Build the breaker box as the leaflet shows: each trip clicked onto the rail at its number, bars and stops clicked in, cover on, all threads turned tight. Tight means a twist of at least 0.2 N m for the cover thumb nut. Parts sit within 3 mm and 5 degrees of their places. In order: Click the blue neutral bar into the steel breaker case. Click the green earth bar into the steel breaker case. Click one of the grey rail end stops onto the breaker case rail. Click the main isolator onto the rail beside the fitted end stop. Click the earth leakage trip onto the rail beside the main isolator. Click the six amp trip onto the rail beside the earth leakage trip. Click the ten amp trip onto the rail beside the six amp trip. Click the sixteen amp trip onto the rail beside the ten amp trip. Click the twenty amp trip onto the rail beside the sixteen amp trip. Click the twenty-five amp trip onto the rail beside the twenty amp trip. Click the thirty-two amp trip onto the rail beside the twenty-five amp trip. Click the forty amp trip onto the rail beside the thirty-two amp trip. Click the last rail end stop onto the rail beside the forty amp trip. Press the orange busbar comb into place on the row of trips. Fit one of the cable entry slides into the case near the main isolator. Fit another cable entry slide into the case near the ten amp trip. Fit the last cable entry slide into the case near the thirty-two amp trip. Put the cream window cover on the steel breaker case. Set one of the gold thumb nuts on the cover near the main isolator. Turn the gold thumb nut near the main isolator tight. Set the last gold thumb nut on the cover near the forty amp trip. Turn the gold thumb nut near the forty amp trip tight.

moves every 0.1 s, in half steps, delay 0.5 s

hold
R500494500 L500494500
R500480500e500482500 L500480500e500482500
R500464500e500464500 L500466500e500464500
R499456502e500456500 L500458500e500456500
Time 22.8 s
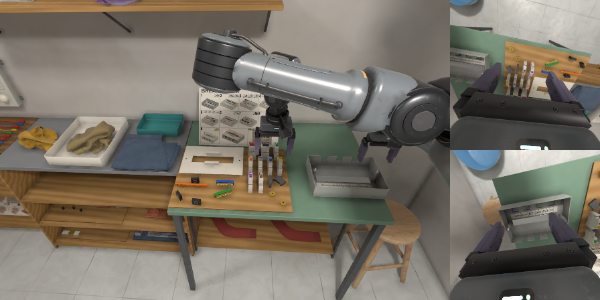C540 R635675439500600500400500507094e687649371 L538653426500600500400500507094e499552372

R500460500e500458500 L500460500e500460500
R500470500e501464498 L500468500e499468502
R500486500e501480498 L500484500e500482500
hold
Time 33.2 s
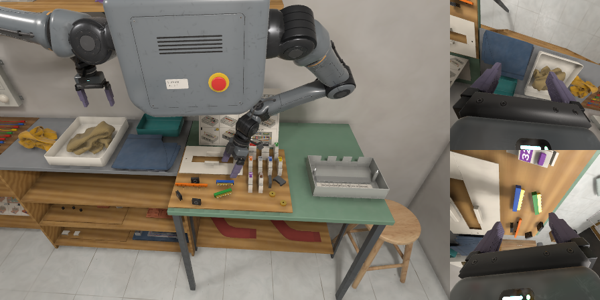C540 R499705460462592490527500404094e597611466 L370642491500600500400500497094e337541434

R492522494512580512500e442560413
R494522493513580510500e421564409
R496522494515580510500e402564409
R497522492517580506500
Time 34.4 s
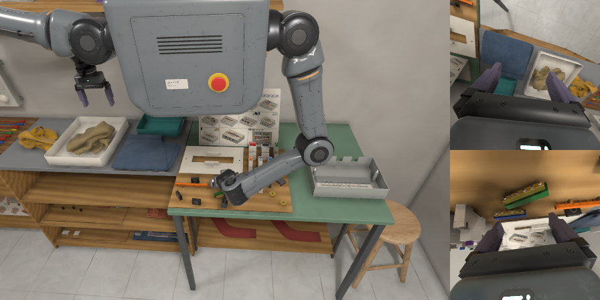C540 R495720456495572569400500493094e564638411 L370642491500600500400500497094e337541434

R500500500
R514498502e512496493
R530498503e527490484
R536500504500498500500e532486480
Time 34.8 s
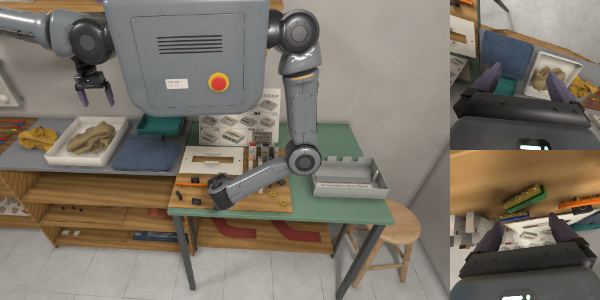C540 R495721455505571571400501507094e556638404 L370642491500600500400500497094e337541434

R531500504e528486478
R519498502e518490484
hold
hold
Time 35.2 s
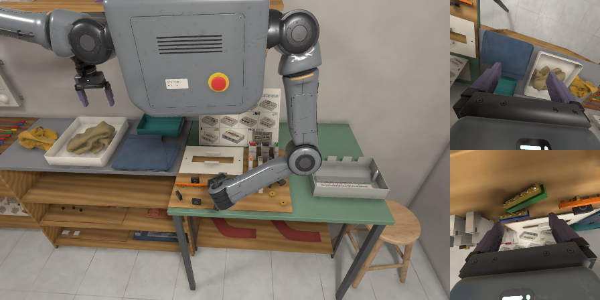C540 R496721455505571571400500507094e557638403 L370642491500600500400500497094e337541434

R500518518
R502536534
R503538541
R502530532
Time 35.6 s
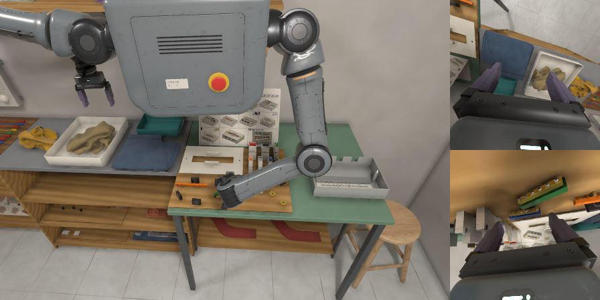C540 R502721456504571570400500506094e562635399 L370642491500600500400500497094e337541434

R501518516499500502500
R500506504
hold
R502500501500500500460
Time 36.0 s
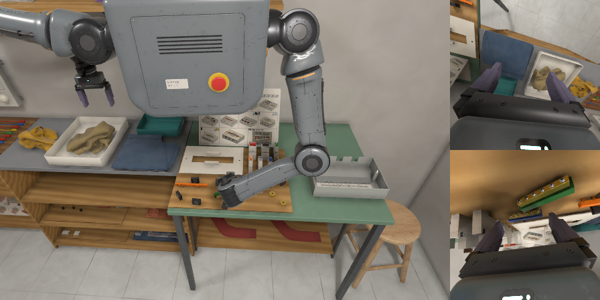C540 R503725460505571571400500506094e561636401 L370642491500600500400500497094e337541434

R500500500500500500460
R500500500500500500460
hold
R500500500500500500460
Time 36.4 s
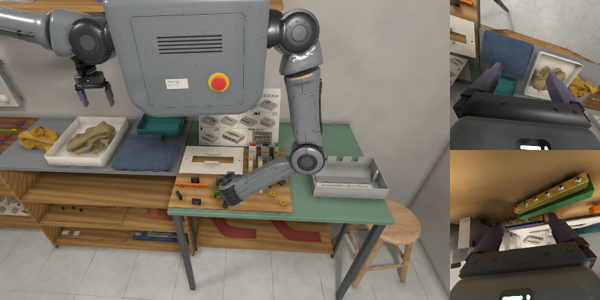C540 R503729464504571571400500506094e559637404 L370642491500600500400500497094e337541434

R500500500500500500460
R500500500500500500490
R500500500500500500490
R500500500500500500490
hold
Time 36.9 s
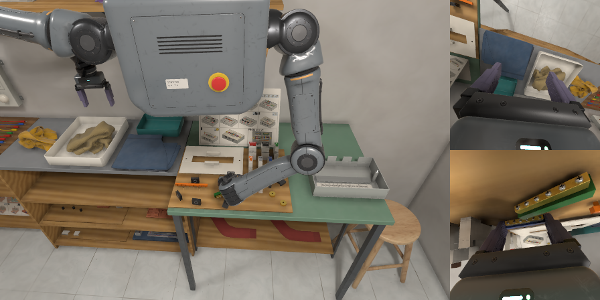C540 R503729464504571571400500506079e559637404 L370642491500600500400500497094e337541434

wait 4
Re490494475
Re483488456
Re479488455
R498500499e478488458
Re477486460
R500484500e487484463
R501452498
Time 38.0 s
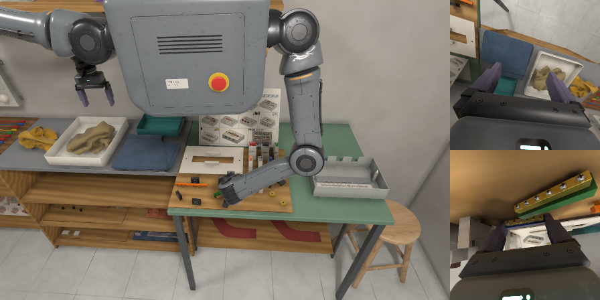C540 R503729464505571571400500506079e558637402 L370642491500600500400500497094e337541434

R500424500497494501500
R494412499489478499500
R487428498479460497500
R481470498469444494500
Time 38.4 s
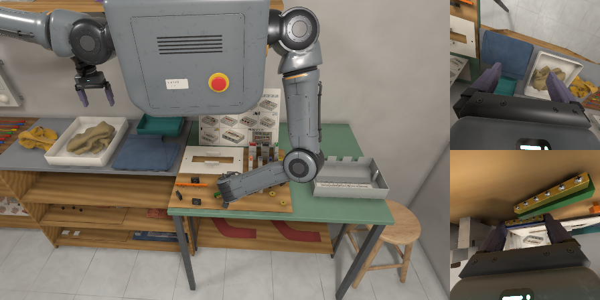C540 R503728464504571571400500506079e554634393 L370642491500600500400500497094e337541434

R478502496465432490500
R480512495464428487500
R485512490465428481500
R489512490467428476500
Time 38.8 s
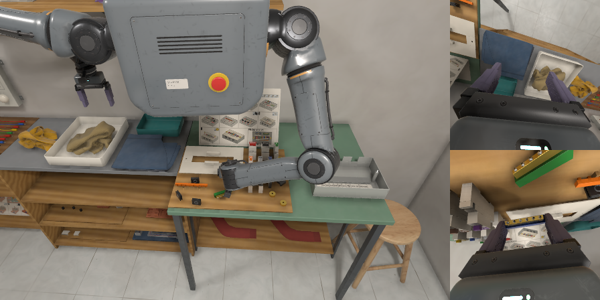C540 R502712464497575566400500494079e562629387 L370642491500600500400500497094e337541434

R490512493471430473500
R494512495475430468500
R495512496479428466500
R496510500484428464500
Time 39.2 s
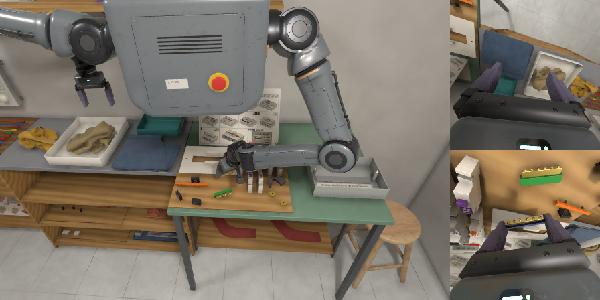C540 R498711463479588542412501453079e578628396 L370642491500600500400500497094e337541434

R496508503490430460500
R497508505496430458500
R495506506499430460500
R494506508505430461500
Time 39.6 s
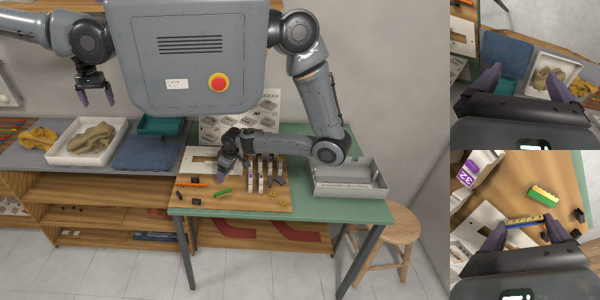C540 R496714461487599509455502410079e577633408 L370642491500600500400500497094e337541434

R494506513511430463500
R495504515515430465500
R491502514520430467500
R487502514525430470500
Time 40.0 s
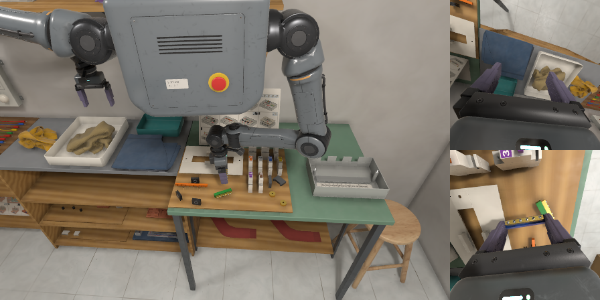C540 R495715461515599503509502400079e568638424 L370642491500600500400500497094e337541434

R486504515528432474500
R484510515530432479500
R488522512525446485500
R495540506513472491500
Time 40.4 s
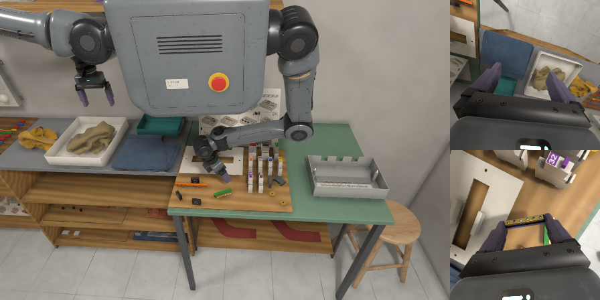C540 R494716464534590527560501420079e561639445 L370642491500600500400500497094e337541434

R498542499504490495500
R499522497
hold
hold
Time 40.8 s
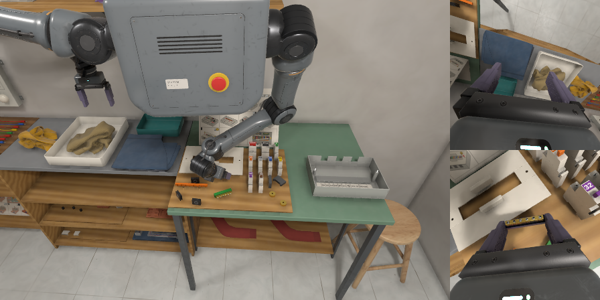C540 R490718467526574562592501460079e547634465 L370642491500600500400500497094e337541434

hold
R498512499
R498524499
R499522497497498501500
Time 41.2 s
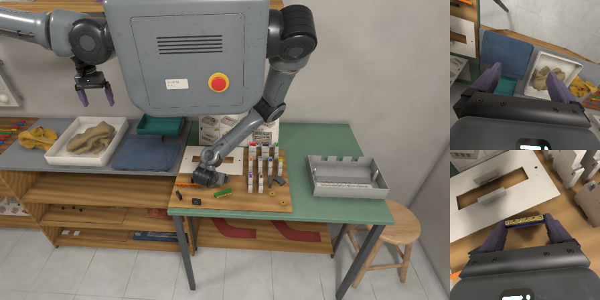C540 R490724468523570567595500468079e538633467 L370642491500600500400500497094e337541434

R501514498
R502506501500500500500
hold
hold
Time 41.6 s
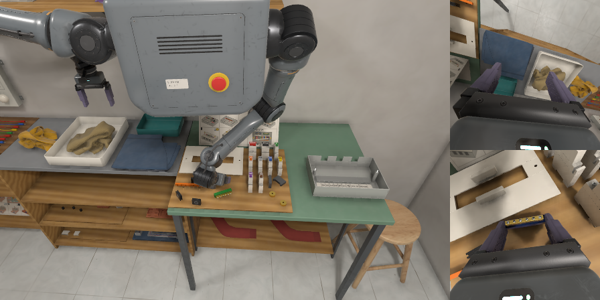C540 R490726468523571567595500468079e538633467 L370642491500600500400500497094e337541434

R499502502500500500513
hold
hold
hold
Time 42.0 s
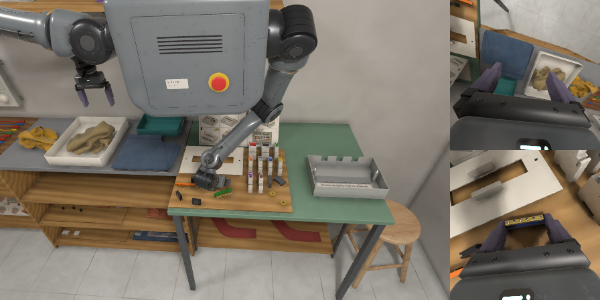C540 R490729467522571567595500468079e536633466 L370642491500600500400500497094e337541434

hold
hold
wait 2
R495476487
R491452476497504501460
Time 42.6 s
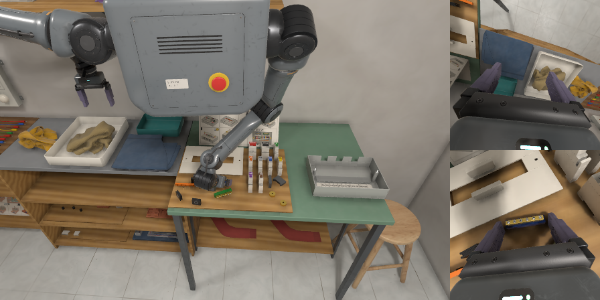C540 R490729467522571567595500468092e536633466 L370642491500600500400500497094e337541434

R499450479488522506460
R507462494480544508460
R510480502476558513500
R508494502475564519500
R507498503478564523460
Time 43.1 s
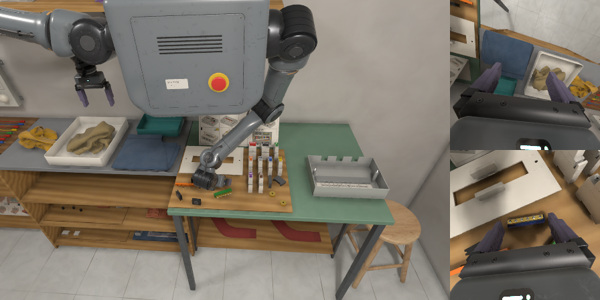C540 R489725465522571566595500468092e537633466 L370642491500600500400500497094e337541434

R505496504481564526460
R503496504484564528470
R502498505488566530500
R499496506492566531500
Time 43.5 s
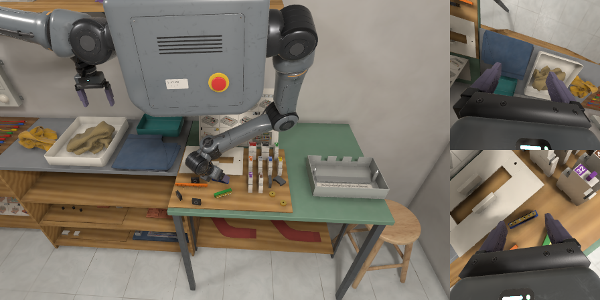C540 R490719464535583544578500437072e549637458 L370642491500600500400500497094e337541434

R498496508493564532500
R498496510498562532500
R497494512503562530500
R498494513506550525500
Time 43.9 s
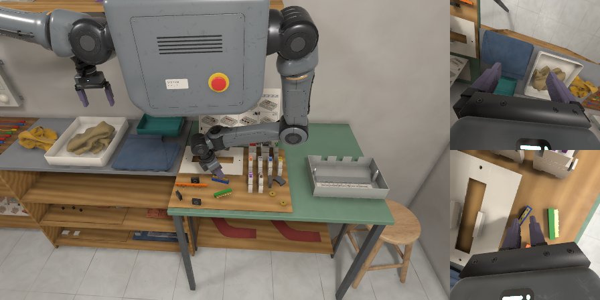C540 R491718465532594514539500408021e557640442 L370642491500600500400500497094e337541434

R498496508505534518500
R498498504503518508500
R499500502
hold
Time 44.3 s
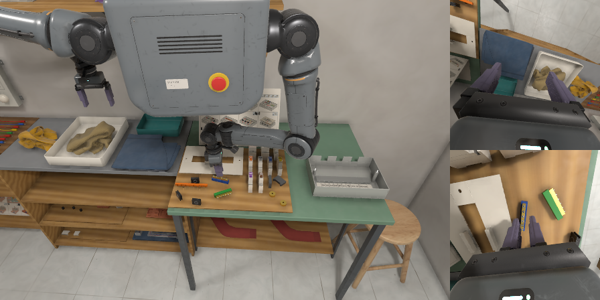C540 R490717467510599499490500401021e560641425 L370642491500600500400500497094e337541434

hold
R499524497
R498548499
R500552500
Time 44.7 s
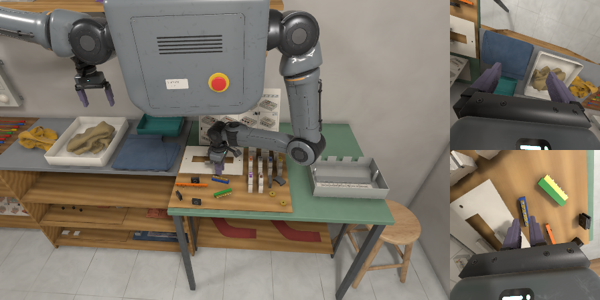C540 R490716468500600500468500405021e562640417 L370642491500600500400500497094e337541434

R500544500
R500526500
hold
hold
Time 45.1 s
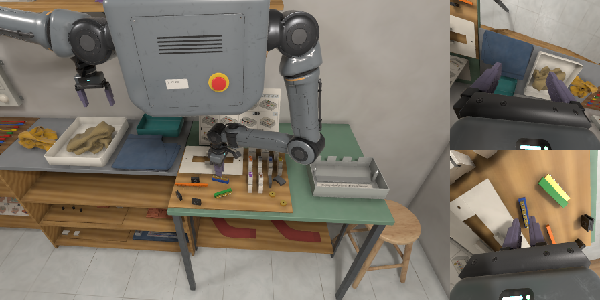C540 R490720468500600500468500405021e562640418 L370642491500600500400500497094e337541434

R501500498499500502480
R500500500
hold
hold
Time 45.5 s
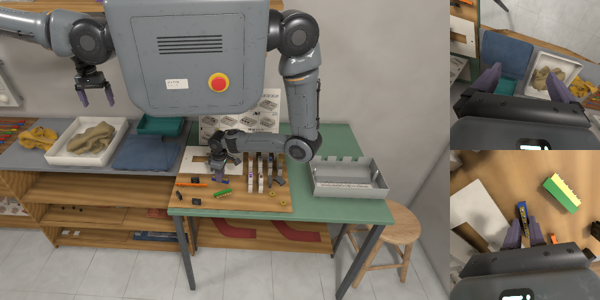C540 R490728468500600500468500405021e560640421 L370642491500600500400500497094e337541434

hold
hold
hold
hold
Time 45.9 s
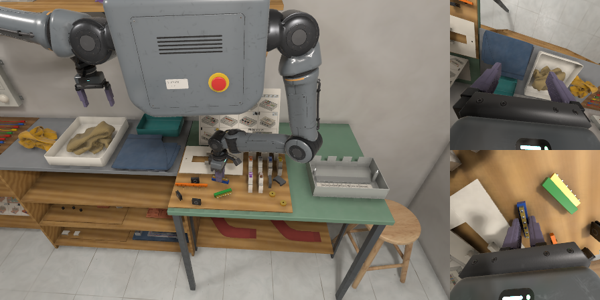C540 R490728468499600500468500405017e560640421 L370642491500600500400500497094e337541434

R501464498
R507430499
R540422495501498498500
R578428490499496497500
R604442485498496499500
R616460484500494500500
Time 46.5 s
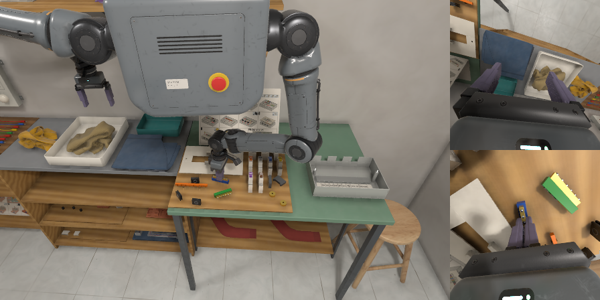C540 R490727468499600500468500405007e560640421 L370642491500600500400500497094e337541434

R622478485500494500500
R626492487501494498500
R625498484501494498500
R629500486501494498500
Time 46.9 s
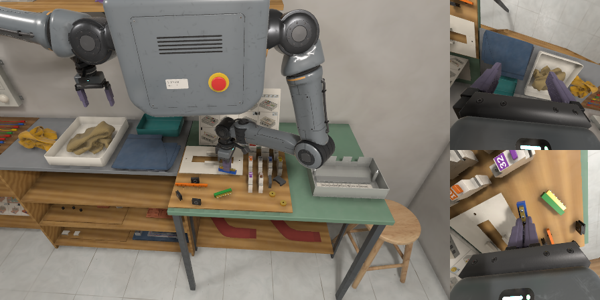C540 R501710467499600500470500405007e566637410 L370642491500600500400500497094e337541434

R627502485500494500500e396490457
R627502485499494497500e390508494
R626504482499494497500e408524530
R628506483498494499500e441538558
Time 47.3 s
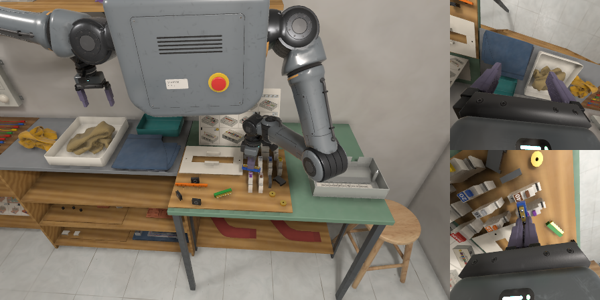C540 R528706463499600500474500403007e566629388 L370642491500600500400500497094e337541434

R625506484498494499500e481540573
R622508485500494500500
R624508486500494500500
R626506487500494500500e619498510
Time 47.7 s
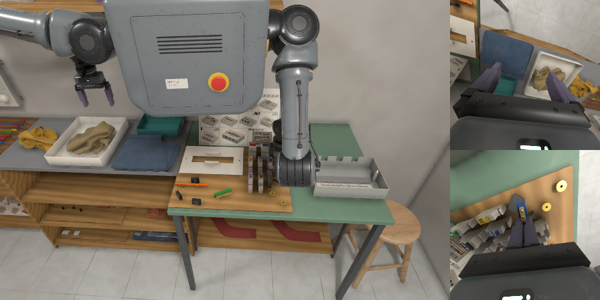C540 R555706460499600500479500402007e545627379 L370642491500600500400500497094e337541434

R626504487500494500500e655468481
R626504482500494500500e659446474
R622506485500494500500e647432484
R624506486500494500500e626436500
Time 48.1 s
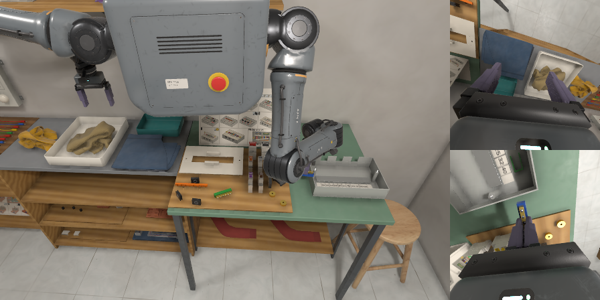C540 R583708456499600500483500401007e540634392 L370642491500600500400500497094e337541434

R625504484500494500500e593452520
R618504485e567470532
R596504488501496498500e549478532
R571502491501496498500
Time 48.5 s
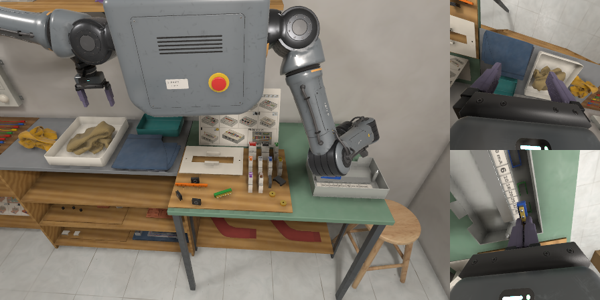C540 R610709453499600500488500401007e570629391 L370642491500600500400500497094e337541434

R536500495
hold
hold
hold
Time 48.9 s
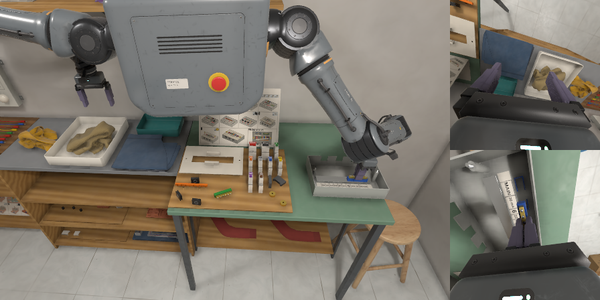C540 R636711450498600500492500400007e592618395 L370642491500600500400500497094e337541434

R497528501
R497558501
R496566503
R499560502
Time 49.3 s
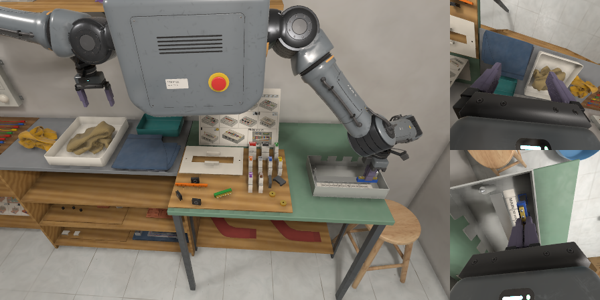C540 R643711449499600500493500400007e597616398 L370642491500600500400500497094e337541434

R500546500
R499532497
R501526498
R500524500
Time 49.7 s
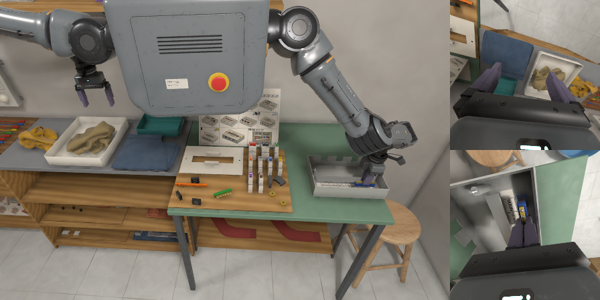C540 R643719449498600500493500400007e597617401 L370642491500600500400500497094e337541434

R500520500
hold
R500522500501502498500
hold
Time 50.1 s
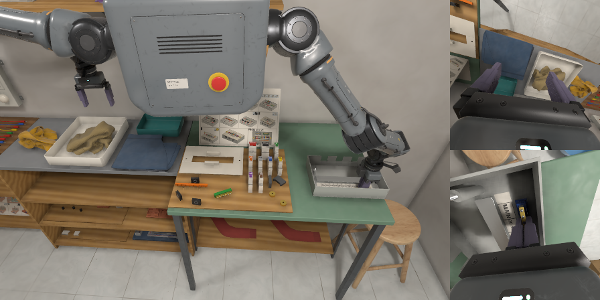C540 R643728449499600500493500400007e596620406 L370642491500600500400500497094e337541434

hold
R500508500
R500496500e493504492
R500494500
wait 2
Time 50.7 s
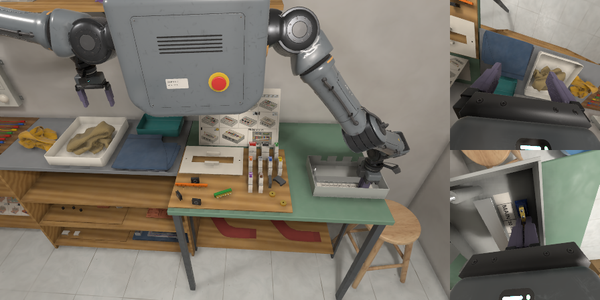C540 R643729449498600500493500400007e596620407 L371643491500600500400500497094e337541434

hold
R499494502500500500510
R501494503500500500509
hold
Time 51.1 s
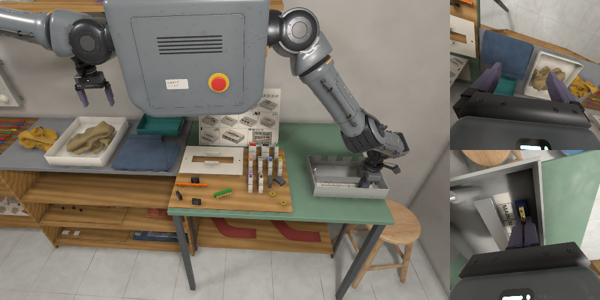C540 R643729449499600500493500400007e596620406 L370642491500600500400500497094e337542434

hold
R500496500
hold
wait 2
R501468498
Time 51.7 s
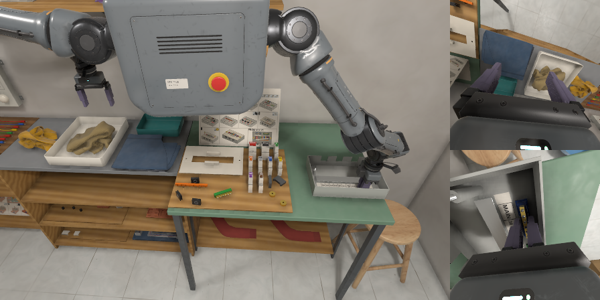C540 R643728450499600500493500400017e596620406 L370642491500600500400500497094e337541434

R500440500
R503454499e515474474
Re530466488
R500500500500500500500e537462496
Re538460500
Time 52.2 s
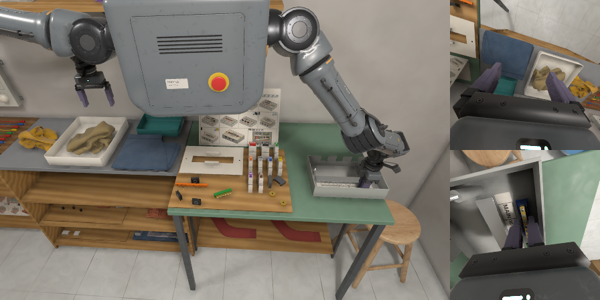C540 R643728450499600500493500400016e596620406 L370642491500600500400500497094e337541434

Re536458504
Re536458508
Re535460510
Re533460514
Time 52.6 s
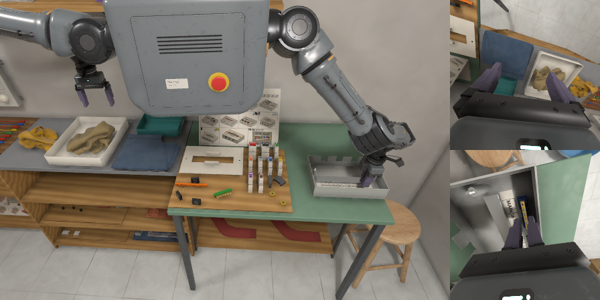C540 R643720449499600500493500400016e599615401 L370642491500600500400500497094e337541434

Re532460517
Re532460522
Re530460525
Re527462526
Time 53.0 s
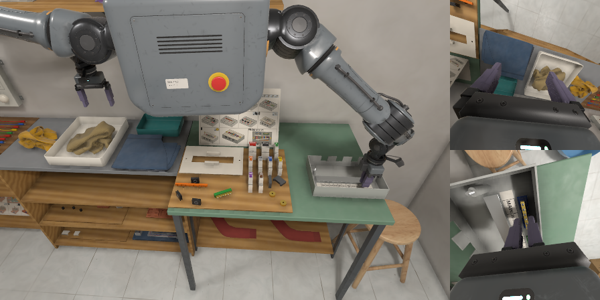C540 R643720449499600500493500400016e607606402 L370642491500600500400500497094e337541434

Re524464529
Re521466530
R499498502e520468532
Re518472533
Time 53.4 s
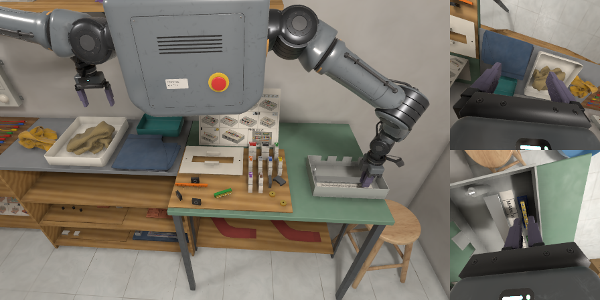C540 R643720449499600500493500400016e614597405 L370642491500600500400500497094e337541434

R500500500e515474534
Re512478535
Re510480531
Re509484528
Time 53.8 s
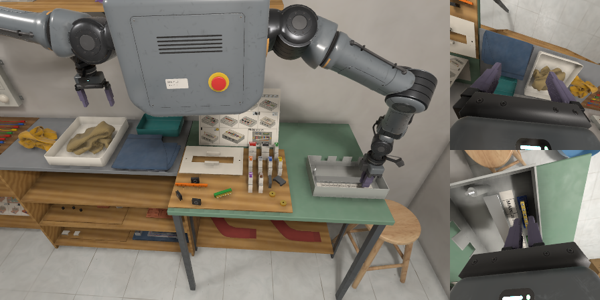C540 R643720449499600500493500400016e620589412 L370642491500600500400500497094e337541434

Re507486528
Re505490522
R489492499499502502540e506480520
R455470496501510507540
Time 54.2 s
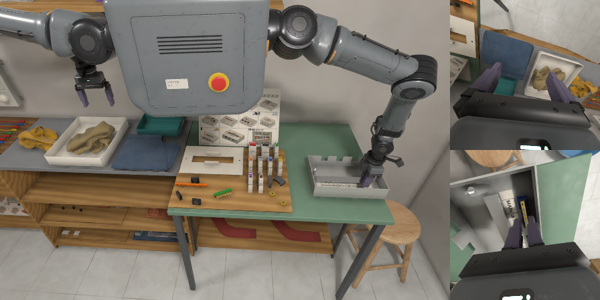C540 R643720449499600500493500400016e623584419 L370642491500600500400500497094e337541434

R420456495503518512540
R392472489501522516540
R379494489503524517540
R374500491505526518540
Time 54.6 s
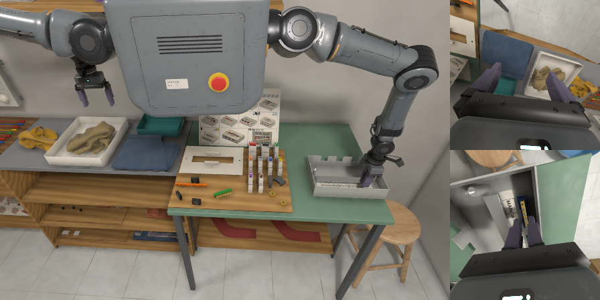C540 R643720449499600500493500400016e625580425 L370642491500600500400500497094e337541434

R375498492507526519530
R377498493507526519500
R376500490507526519500
R377500493509526518500
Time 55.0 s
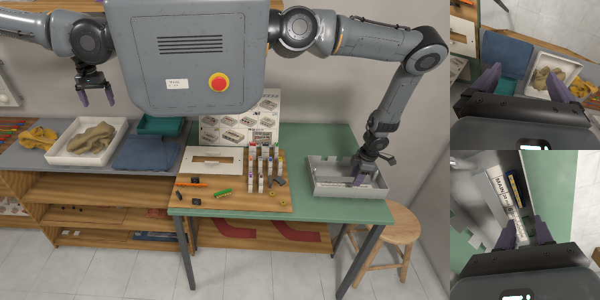C540 R627713448492600502481500402047e627570429 L371642491500600500400500497094e337541434

R377498493510526516500
R377498493510526516500
R379498493512526517500
R379498493513526515500
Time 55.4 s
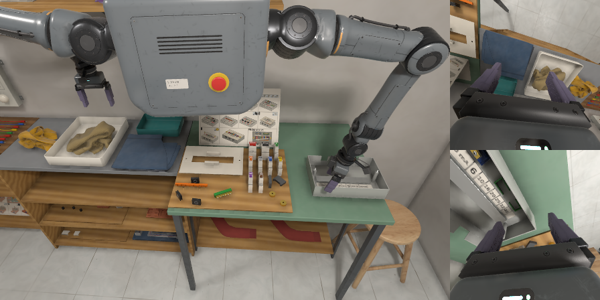C540 R600713446479597509462500408092e627571428 L370642491500600500400500497094e337541434

R379498493511526514500e467564444
R380496496513526515500e457568442
R382496497514526513500
R380498492515526511500
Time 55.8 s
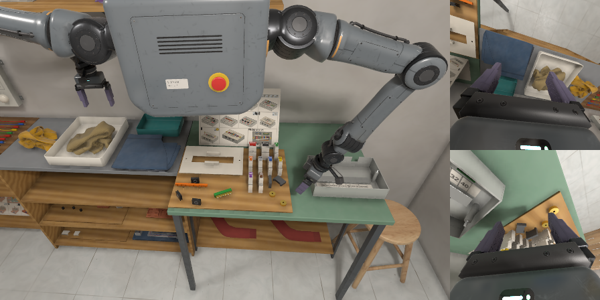C540 R573712444470593521444500417092e625579420 L370642491500600500400500497094e337541434

R380500492515526511500
R384504493515526510500
R385514494515526510500
R390530494515524510500
